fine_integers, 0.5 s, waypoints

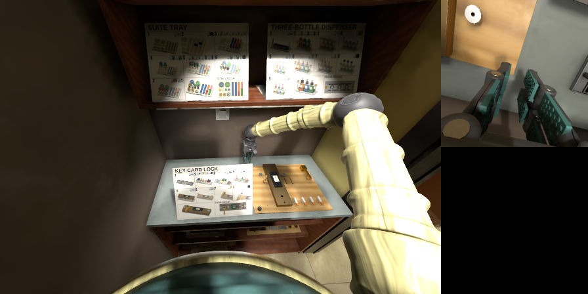R 851 -222 109, 0 1 -100, -1 100 1, 22. Base. Camera 136 -5 843, 76 -3 -65, -5 -100 0
85111,-22190,10939,-83,31396,97,2234,0,0,0

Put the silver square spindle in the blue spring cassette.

73882,-33337,11003,-213,31412,-25,2234,10,0,5
